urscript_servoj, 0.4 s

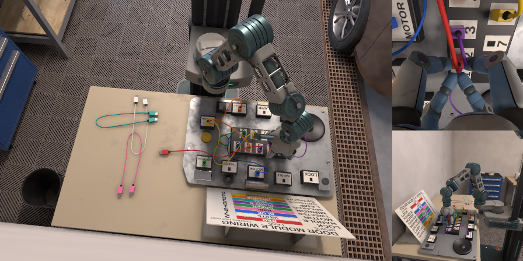R joints -11 -32 16 111 -6 52 -89, 471 293 80, -4 6 -100, -72 69 7, 13, tips 0 -22 156, 23 0 156, 0 10 152, -11 0 152. Torso joints 593. Base. Camera 830 6 1074, -38 -3 -93, -11 99 1
servoj([-0.1910, -0.5507, 0.2833, 1.9410, -0.1081, 0.9028, -1.5560])
rq_move(234)
set_thumb([0.000, -0.022, 0.156])
set_index([0.023, 0.000, 0.156])
set_middle([0.000, 0.010, 0.152])
set_ring([-0.011, 0.000, 0.152])
set_torso([0.593])
set_base([0.000, 0.000, 0.0000])

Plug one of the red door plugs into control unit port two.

servoj([-0.2168, -0.5512, 0.3185, 1.8959, -0.0582, 0.9553, -1.5751])
rq_move(255)
set_thumb([0.000, 0.001, 0.144])
set_index([-0.011, 0.000, 0.135])
set_middle([0.000, -0.010, 0.138])
set_ring([0.009, 0.000, 0.138])
set_base([0.000, 0.000, -0.0001])
